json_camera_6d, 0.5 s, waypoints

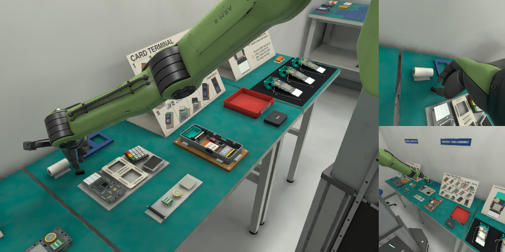R -323 106 859, -1 81 59, -24 -58 78, 13, tips 15 33 124, 24 61 125, 6 61 125, -10 40 66. Base. Camera 1443, 0 -82 -57
{"arm": {"position": [-0.323, 0.106, 0.859], "rotation": [-0.971, 0.132, -0.198, -0.238, -0.576, 0.782], "gripper": 0.013, "thumb": [0.015, 0.033, 0.124], "index": [0.024, 0.061, 0.125], "middle": [0.006, 0.061, 0.125], "ring": [-0.010, 0.040, 0.066]}, "base": [0.000, 0.000, 0.000]}

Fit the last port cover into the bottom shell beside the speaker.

{"arm": {"position": [-0.323, 0.132, 0.878], "rotation": [-0.971, 0.133, -0.197, -0.237, -0.580, 0.780], "gripper": 0.014, "thumb": [0.015, 0.033, 0.124], "index": [0.024, 0.061, 0.125], "middle": [0.006, 0.061, 0.125], "ring": [-0.010, 0.041, 0.065]}, "base": [0.000, 0.000, 0.000]}
